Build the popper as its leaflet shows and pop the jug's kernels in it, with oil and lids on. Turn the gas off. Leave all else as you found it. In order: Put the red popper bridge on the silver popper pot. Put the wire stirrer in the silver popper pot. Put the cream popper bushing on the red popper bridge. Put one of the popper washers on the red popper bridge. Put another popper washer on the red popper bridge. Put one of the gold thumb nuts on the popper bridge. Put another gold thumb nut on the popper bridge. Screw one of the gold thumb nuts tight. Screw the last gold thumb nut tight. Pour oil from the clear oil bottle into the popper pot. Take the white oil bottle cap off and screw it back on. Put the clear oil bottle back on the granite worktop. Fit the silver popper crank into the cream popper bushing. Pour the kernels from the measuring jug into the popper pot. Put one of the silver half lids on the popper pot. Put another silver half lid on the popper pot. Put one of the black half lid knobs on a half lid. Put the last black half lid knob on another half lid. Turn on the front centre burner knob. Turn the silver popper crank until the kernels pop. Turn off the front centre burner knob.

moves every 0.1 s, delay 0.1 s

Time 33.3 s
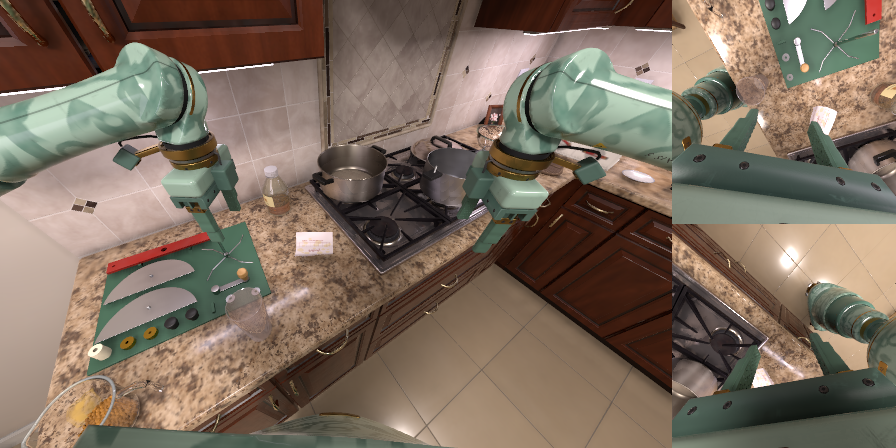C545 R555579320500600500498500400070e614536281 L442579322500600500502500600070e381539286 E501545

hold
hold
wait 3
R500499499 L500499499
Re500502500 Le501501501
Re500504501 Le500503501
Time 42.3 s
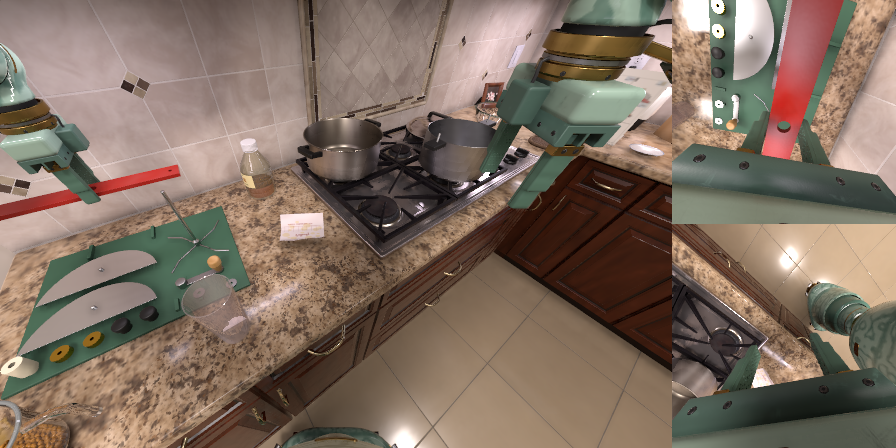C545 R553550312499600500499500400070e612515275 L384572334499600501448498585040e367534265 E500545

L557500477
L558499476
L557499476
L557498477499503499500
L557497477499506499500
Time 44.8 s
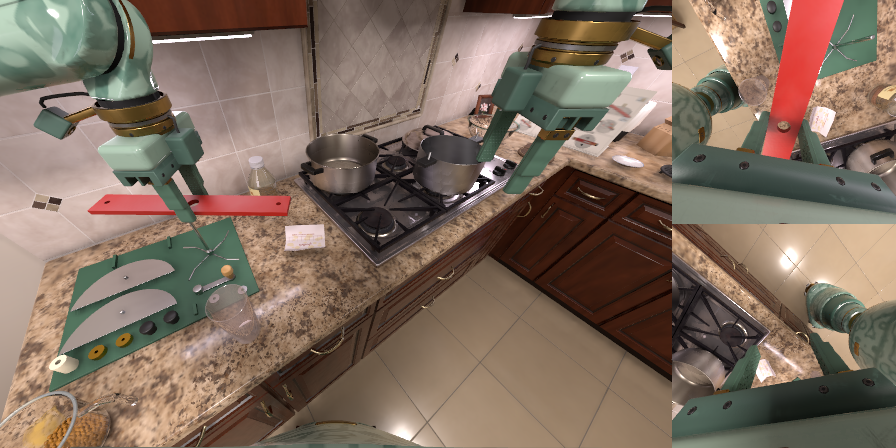C545 R553548318499600500499500400070e610509276 L440565318500600501500499600040e379520279 E500545

R500480500e498477497 L500479500e502477498
R500484501e499480499 L500483500e502479499
R500491500e500487500 L500490500e501488499
R500497500 L500496500499500500500e501494500
hold
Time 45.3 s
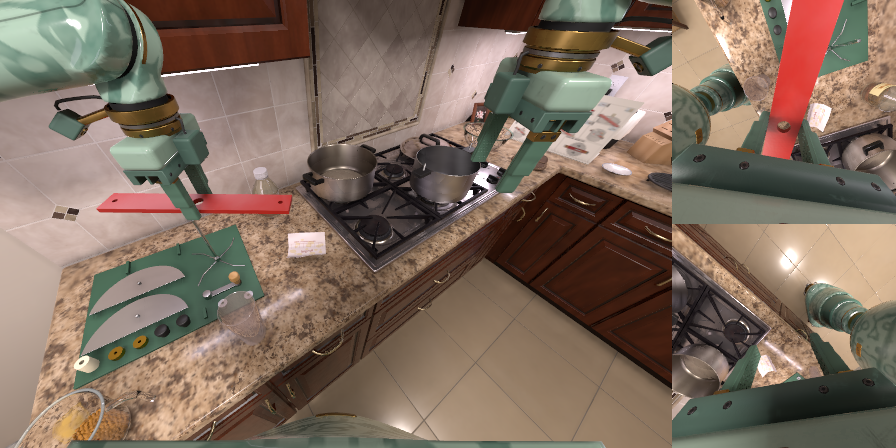C545 R553551320500600500499500400070e609511277 L440567320500600501500499600040e380522280 E500545

L501498500500500500500
hold
hold
B500501503
B499504511
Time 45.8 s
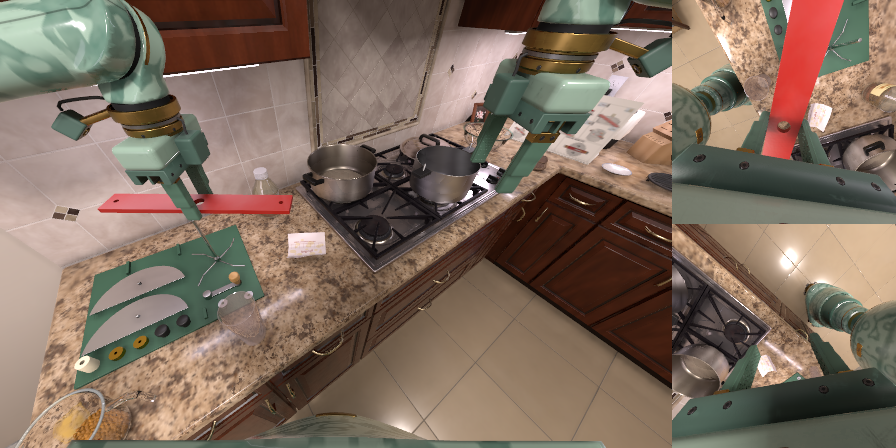C545 R553550320499600500499500400070e609511277 L440566320500600500500500600040e380521280 E500545

B499508522
B499512533
B498516544
B497520554
B496523563
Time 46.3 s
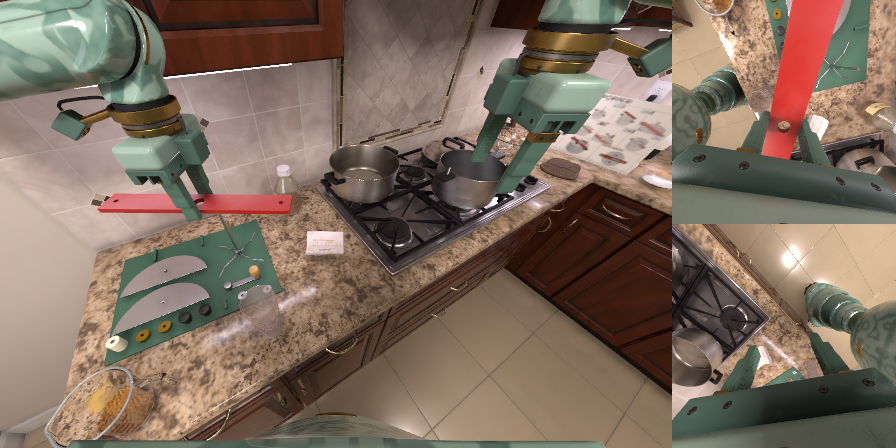C545 R553550320499600500499500400070e606511279 L440566320500600500500500600040e377521277 E500545

B495525570
B495527574
B495529578
B495529580
B495529580
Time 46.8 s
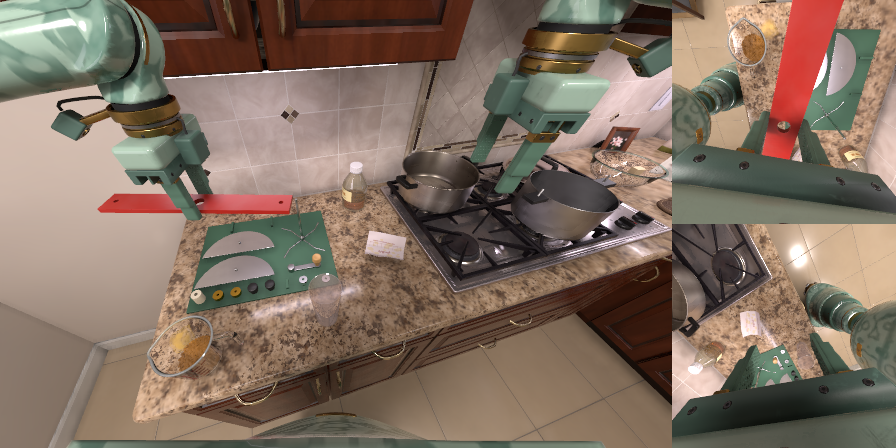C545 R553550320499600500499500400070e606511280 L440566320500600500500500600040e377521276 E500545

B495528576
B495527573
B496523565
B496521559
B497518550
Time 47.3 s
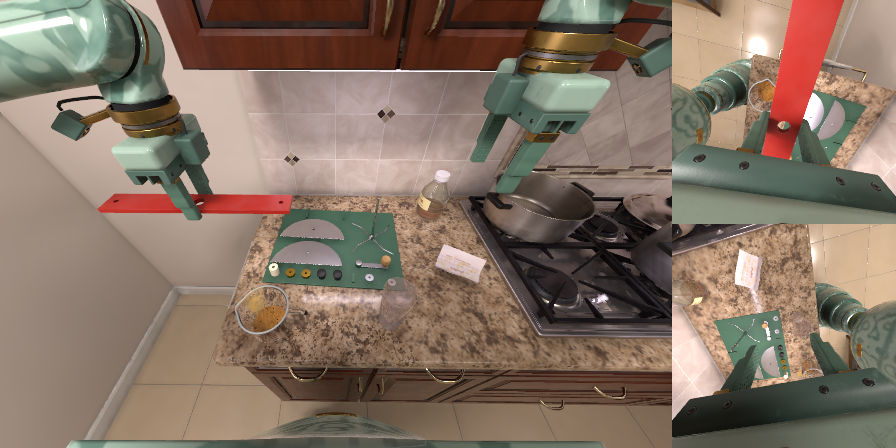C545 R553550320500600500499500400070e607511279 L440566320501600500500500600040e379521277 E500545

B498515540
B499511528
B499506517
hold
hold
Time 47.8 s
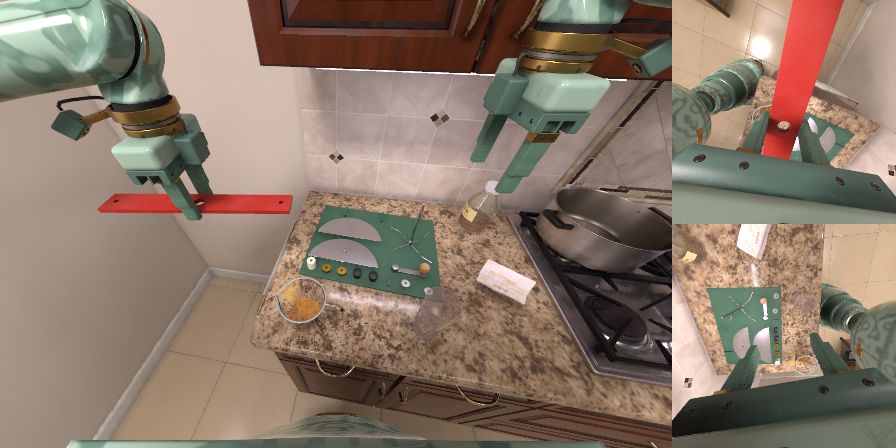C545 R553550320500600500499500400070e610511277 L440567320501600500500500600040e381521280 E500545

hold
hold
hold
hold
hold
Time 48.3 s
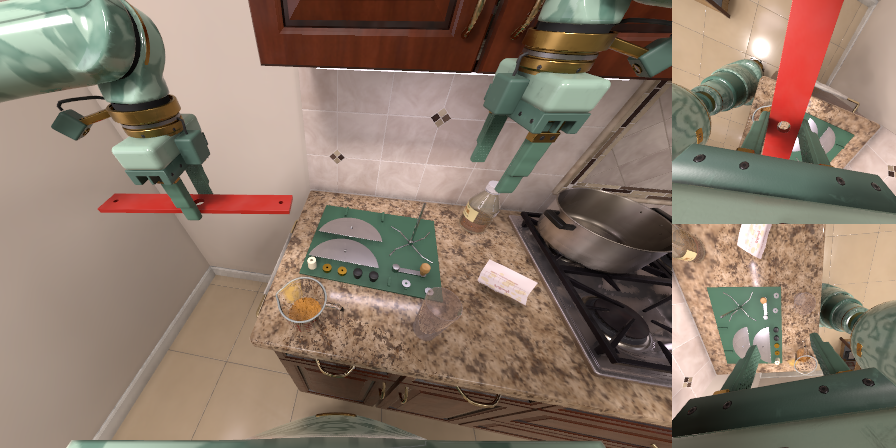C545 R553550320500600500499500400070e609511277 L440566320500600500500500600040e380521280 E500545

R501523505500500500497
R500546511
R500557514
R501556514500500501496
R501556513
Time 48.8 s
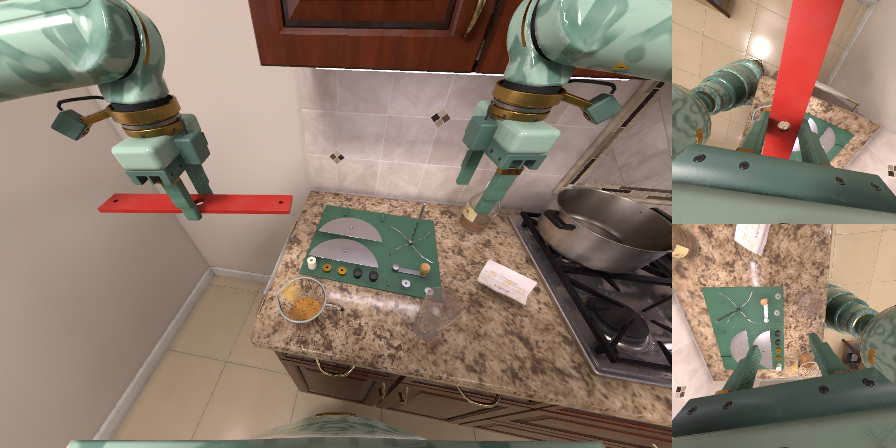C545 R554569325500600500499500400063e611523282 L440566320500600500500500600040e380521280 E500545

R500556513
R500554517
R500551523501500500497
R500540535
R501528546
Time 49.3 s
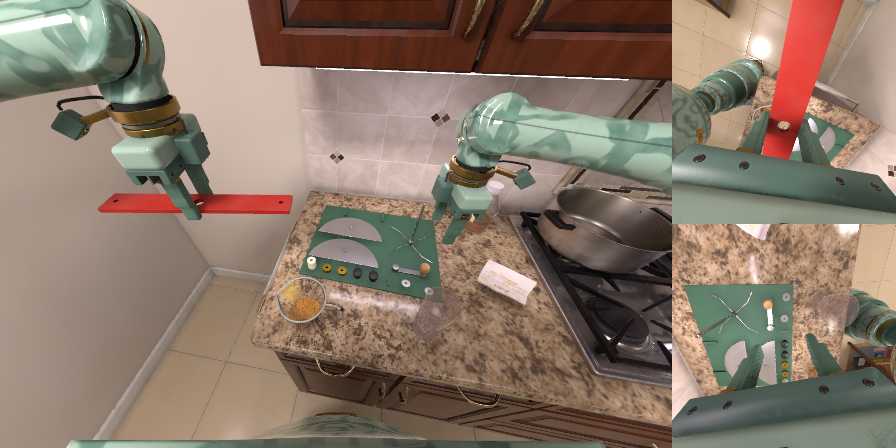C545 R554598335500600499499499400060e607539289 L440566320500600500500500600040e380521280 E500545

R502514554
R502505558501499500500
R501500559
R501499555
R501498540
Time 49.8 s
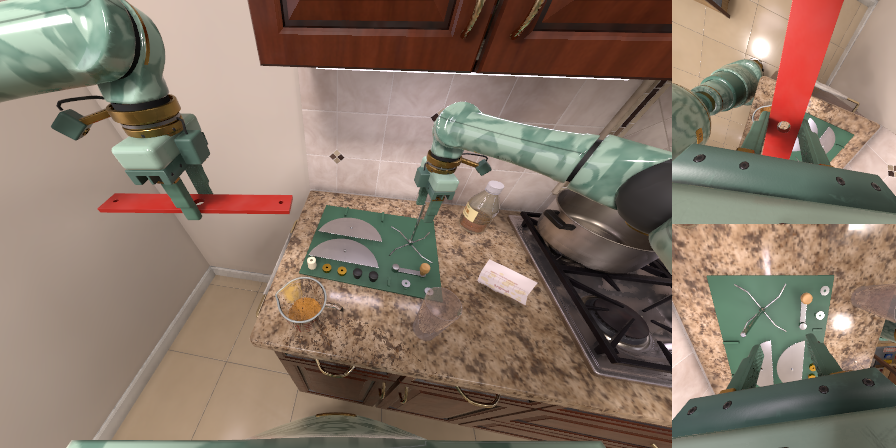C545 R555604364500600498500498400060e585545302 L440566320500600500500500600040e380521280 E500545

R500498523
R501498511
hold
R500499501
hold
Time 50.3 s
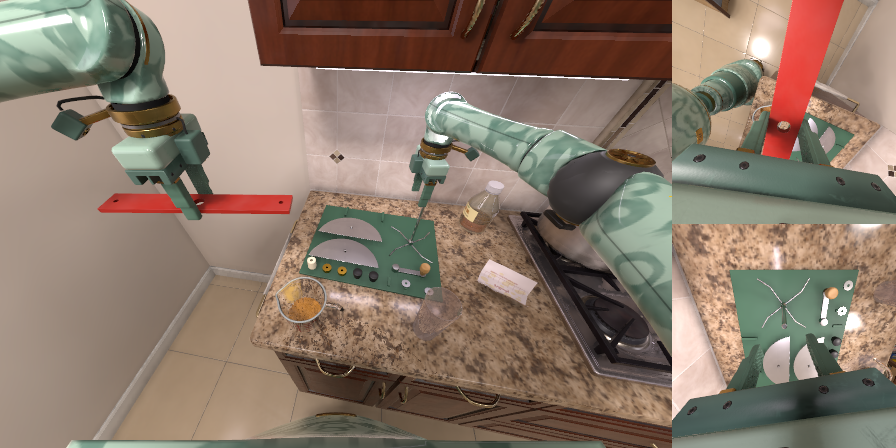C545 R555603373500600499500499400060e577546305 L440566320500600500500500600040e380521280 E500545

R501500500501500500481
R510506499
R518513498501500500492
R516518498
R508521499
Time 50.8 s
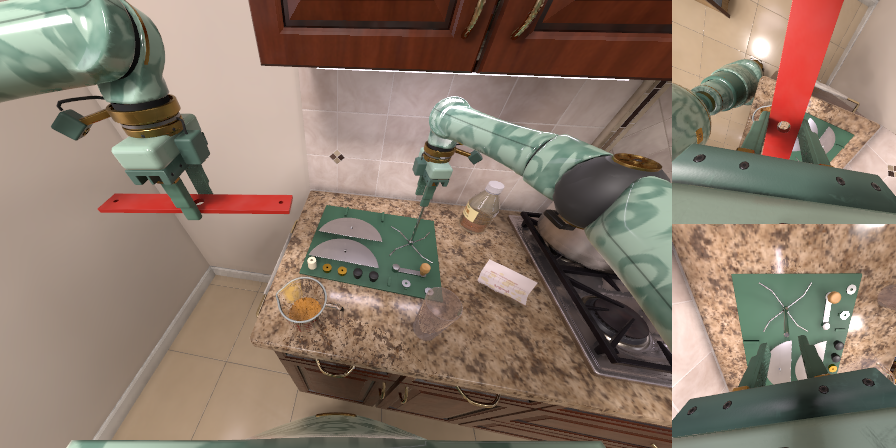C545 R560607373500600501500501400040e581549303 L440566320500600500500500600040e380521280 E500545

R501521500
R499520500
R500514500
R500507499
R501502499
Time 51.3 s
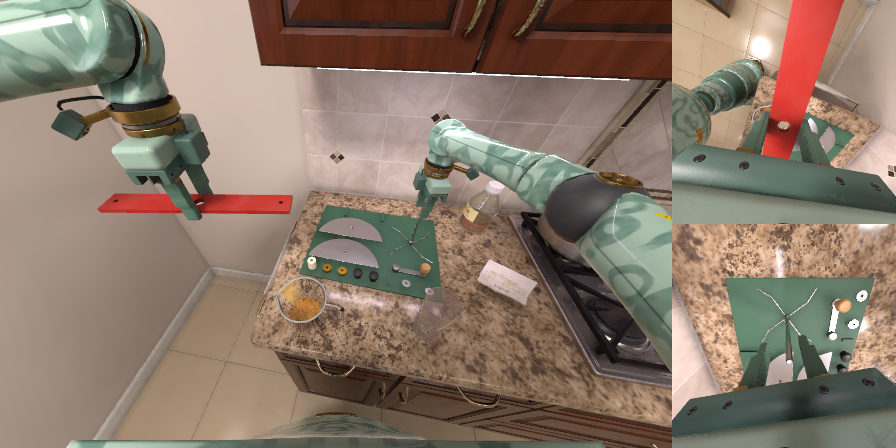C545 R561617373500600500500500400040e580553303 L440566320500600500500500600040e380521280 E500545

hold
hold
R500499500500500500460
hold
hold
hold
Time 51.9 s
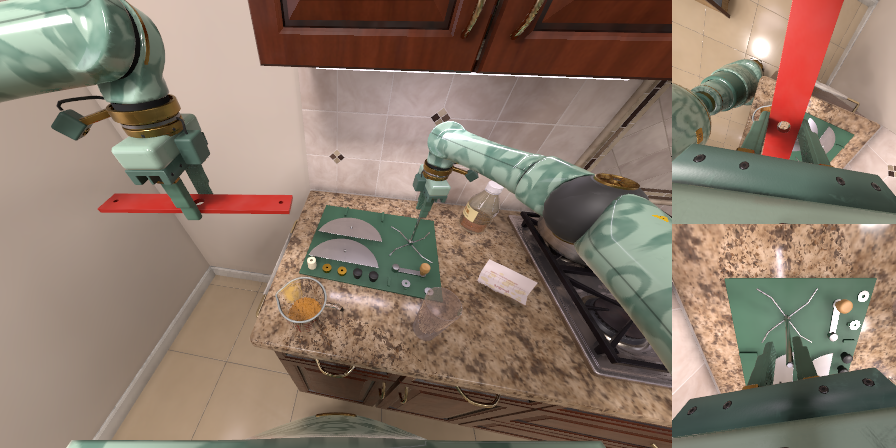C545 R561617373500600500500500400007e580553303 L440566320500600500500500600040e380521280 E500545

R500499499
R500490499
R500479499e505486500
R496468496
R490464491
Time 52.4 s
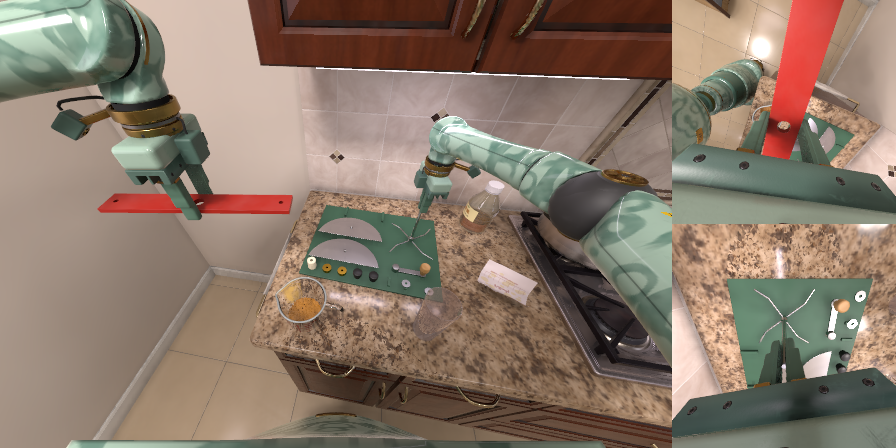C545 R561611373500600501500501400007e582548303 L440566320500600500500500600040e380521280 E500545

R477473481
R465487470
R458496464
R456498463
R456499464
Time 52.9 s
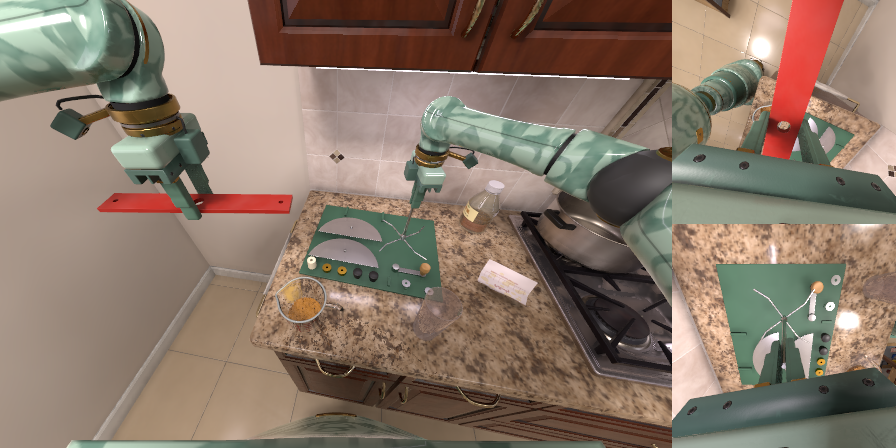C545 R545602360500600502500502400007e587543301 L440566320500600500500500600040e380521280 E500545

R456499464e491491504
R458493465
R463483469499500500500
R476465479
R491450489
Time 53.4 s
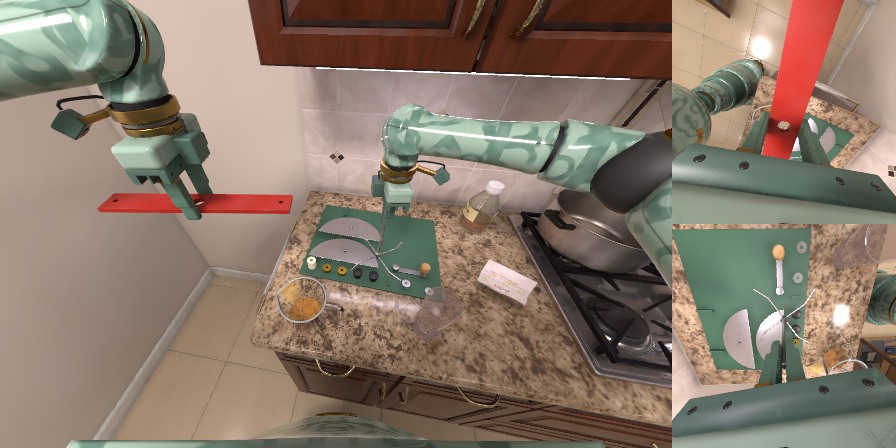C545 R524597343500600501500501400007e583535302 L440566320500600500500500600040e380521280 E500545

R498441495
R501440495
R511446488
R524456480
R539473471
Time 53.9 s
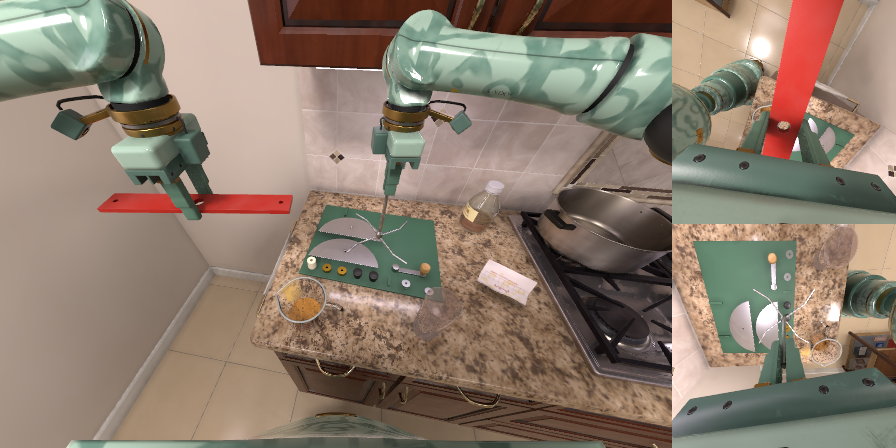C545 R526568339500600501500501400007e588518296 L440566320500600500500500600040e381521280 E500545

R549486464
R554493461
R551494463
R532496475
R512498490
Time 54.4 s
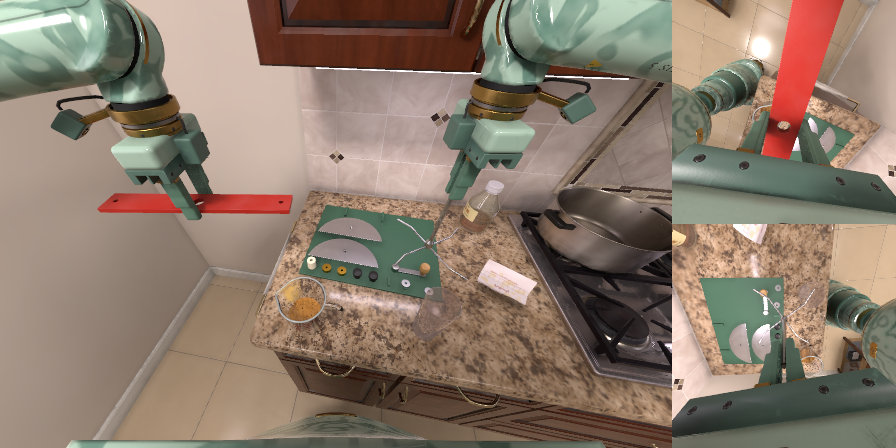C545 R550562321499600502500502400007e610517280 L440566320500600500500500600040e380521280 E500545

hold
hold
hold
hold
R501499498
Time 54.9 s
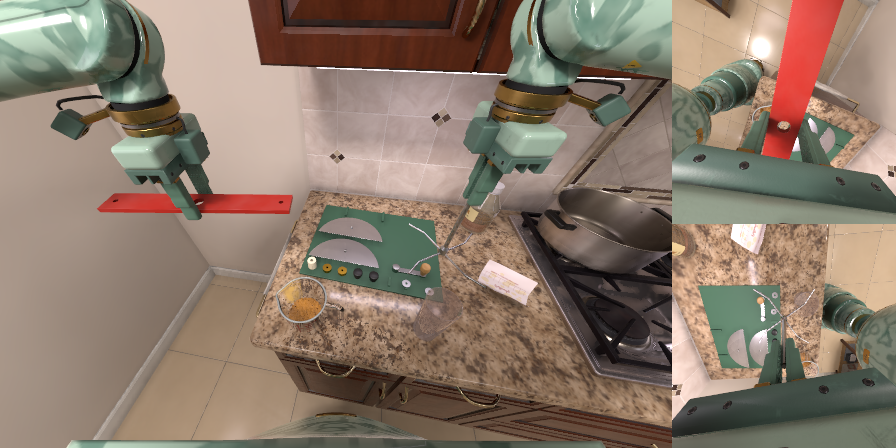C545 R552562320500600500500500400007e611517279 L440566320500600500500500600040e380521280 E500545

R501499498
hold
hold
hold
hold
B499496500
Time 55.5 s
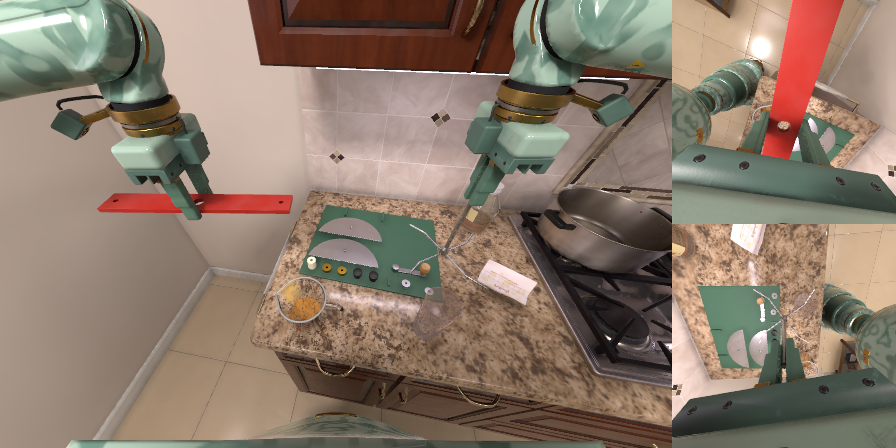C545 R552562320500600500500500400007e611517279 L440566320500600500500500600040e380521280 E500545

B499491499
B498486499
B497481498
B496477498
R501499499 B496472497
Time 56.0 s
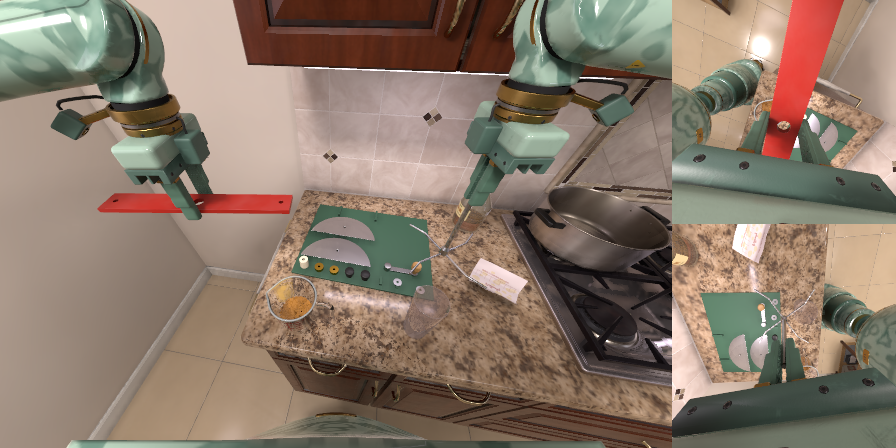C545 R552562320500600500500500400007e611517279 L440566320500600500500500600040e380521280 E500545

B495467497
B494463496
B493460496
B493457496
B493454495
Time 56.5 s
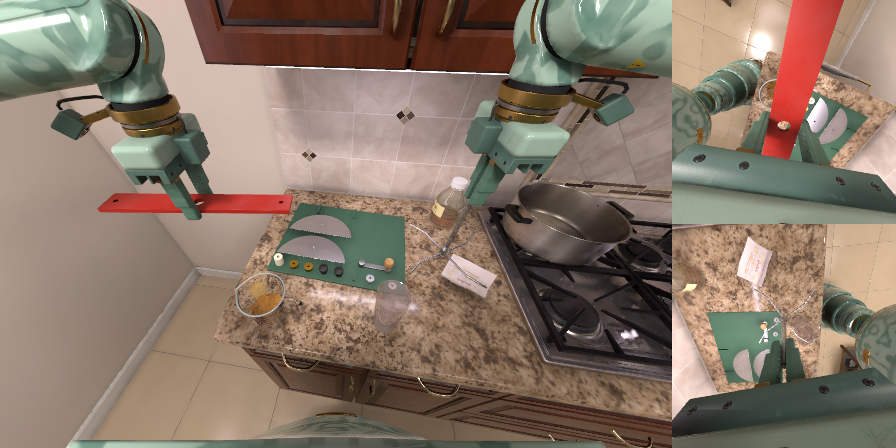C545 R552562320500600500500500400007e611517279 L440566320500600500500500600040e380521280 E500545

B492451495
B492449495
B492448495
B491447495
B491445495
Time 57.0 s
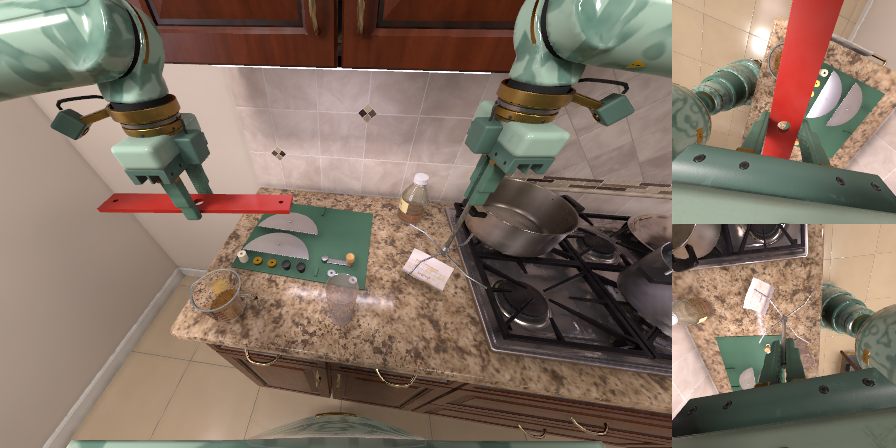C545 R552562320500600500500500400007e611517279 L440566320500600500500500600040e380521280 E500545

B491446494
B491446494
B492447495
B492448495
B492450495
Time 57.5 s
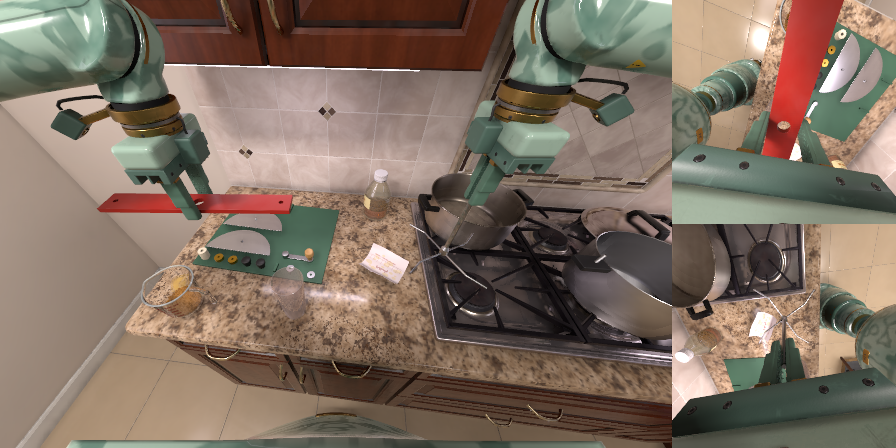C545 R552562320500600500500500400007e611517279 L440566320500600500500500600040e380521280 E500545

B492453495
B493455495
B494458496
B494461496
B494465496
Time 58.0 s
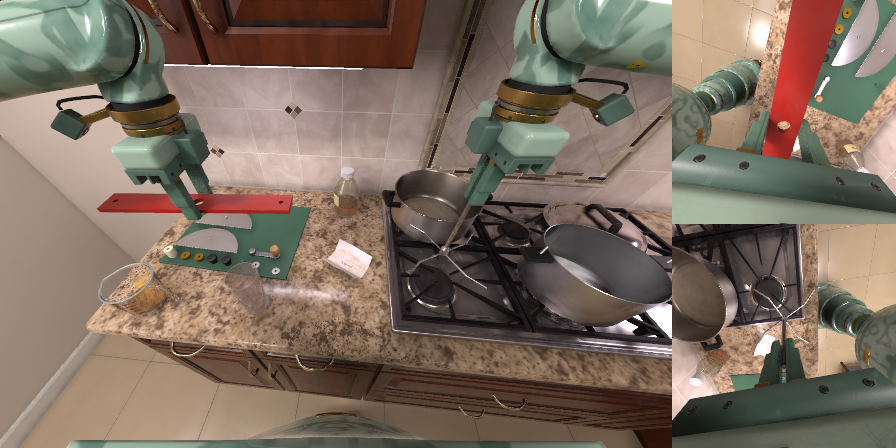C545 R552562320500600500500500400007e611517279 L440566320500600500500500600040e380521280 E500545

B495470497
B496474498
B497478498
B497483498
B498488499
